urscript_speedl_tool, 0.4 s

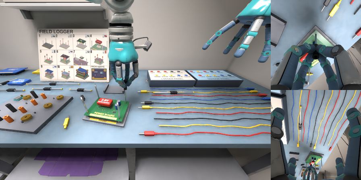R 303 61 302, -18 98 -4, -54 -13 -83, 126, tips 0 -73 123, 72 0 123, 0 72 123, -72 0 123. L -35 152 266, 0 100 0, 97 0 -22, 7, tips 0 10 123, 10 0 123, 0 -10 123, -10 0 123. Base. Head 0 34. Camera 267, 0 57 82, 100 0 0

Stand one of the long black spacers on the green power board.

speedl(in_tool([0.000, 0.000, 0.000, 0.00, 0.00, 0.00]), a=5) # right
rq_move(0) # right
set_thumb([0.000, 0.000, 0.000]) # right
set_index([0.000, 0.000, 0.000]) # right
set_middle([0.000, 0.000, 0.000]) # right
set_ring([0.000, 0.000, 0.000]) # right
speedl(in_tool([-0.001, 0.001, 0.054, 0.00, 0.00, 0.00]), a=5) # left
rq_move(255) # left
set_thumb([0.000, 0.000, 0.000]) # left
set_index([0.000, 0.000, 0.000]) # left
set_middle([0.000, 0.000, 0.000]) # left
set_ring([0.000, 0.000, 0.000]) # left
set_base([0.000, 0.000, 0.000])
set_head([0.00, 0.00])
